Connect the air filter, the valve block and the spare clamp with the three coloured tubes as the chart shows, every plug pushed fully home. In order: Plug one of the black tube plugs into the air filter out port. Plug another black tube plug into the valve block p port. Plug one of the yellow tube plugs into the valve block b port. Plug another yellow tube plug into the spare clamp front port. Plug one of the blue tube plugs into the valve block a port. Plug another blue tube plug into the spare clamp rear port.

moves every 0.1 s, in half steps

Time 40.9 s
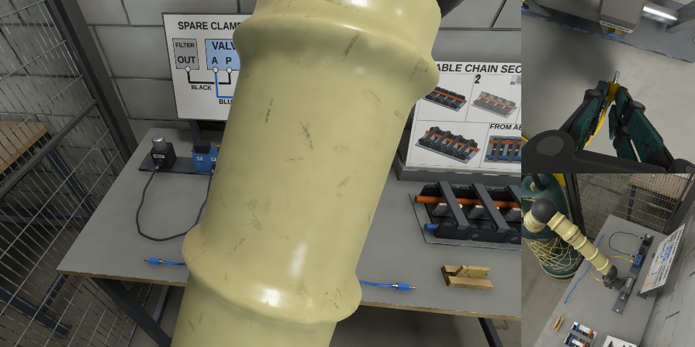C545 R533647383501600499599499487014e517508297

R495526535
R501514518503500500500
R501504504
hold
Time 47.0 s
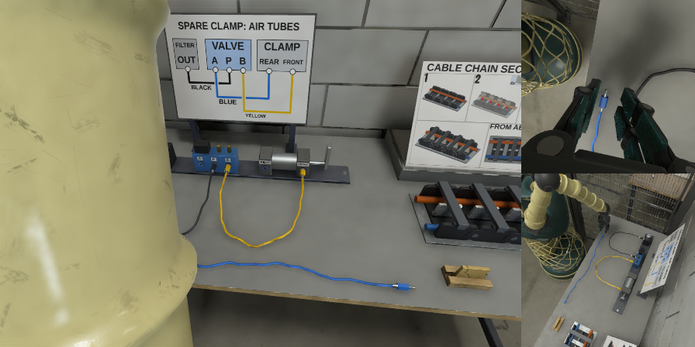C545 R426647335501600500517500598032e481495285

hold
R525518497500496503500
R551536492500494503500
R558546491499494501500
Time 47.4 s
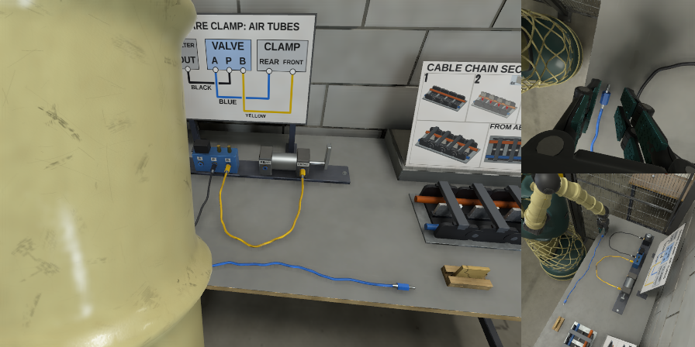C545 R431650335499600500515500599032e485496287

R548548492500494500500
R525542497
R507532499
R501522499
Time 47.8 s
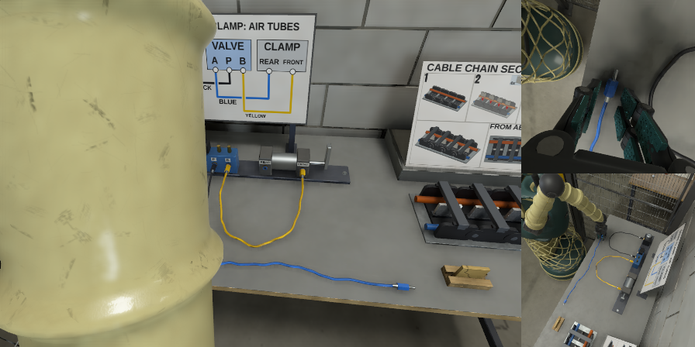C545 R438659334499600500512500599032e485499292

R499514499
R499508499
R500506500
hold
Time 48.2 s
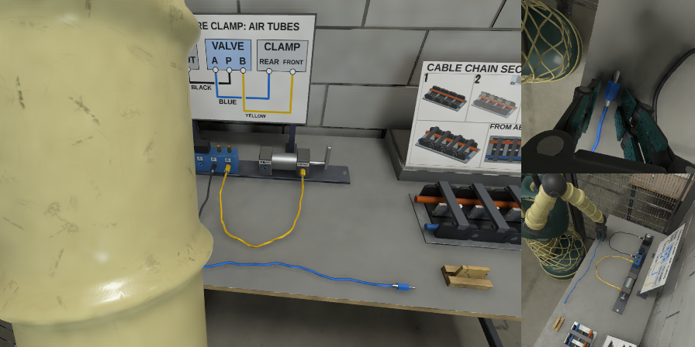C545 R438662334499600500513500599033e483500293

hold
R500504500500500500467
hold
hold
hold
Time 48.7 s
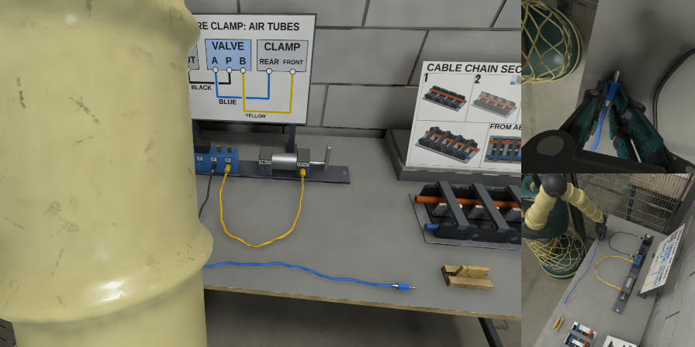C545 R438662334499600500513500599015e483500294

hold
hold
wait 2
R501472507500504500500
R504442516501512499500
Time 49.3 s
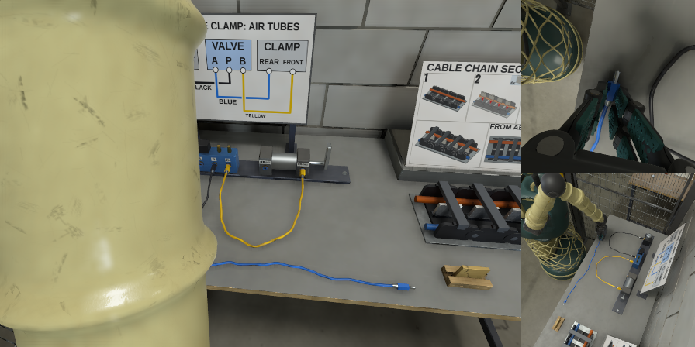C545 R438658335499600500515500599014e484499292

R507428530501532499500e530476456
R509436544499552499500e513482465
R513454565497562500500e493490482
R516470577500562500500e479498501
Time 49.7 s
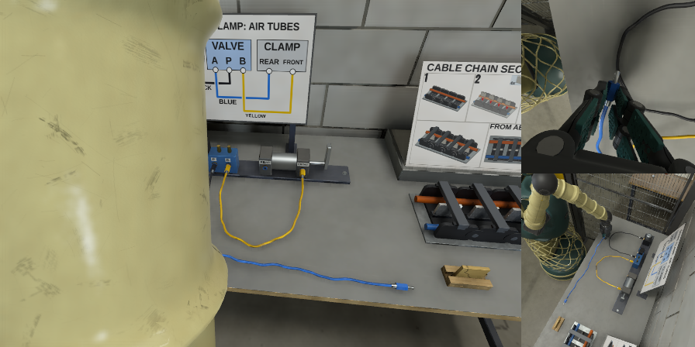C545 R440646346500600500551501586014e487495285

R519484582500562500500e469506514
R520492584500562500500e460510522
R520496584501562499500e460514525
R520496584501562499500
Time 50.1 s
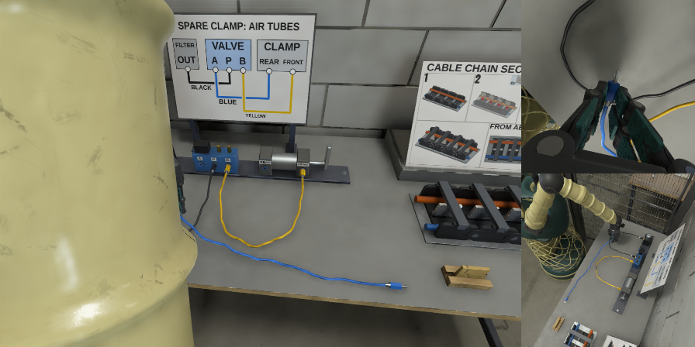C545 R445644364500600499585500553014e480497289

R520498584501562499500
R520498584501562499500
R519504585503562500500
R516510582501560501500
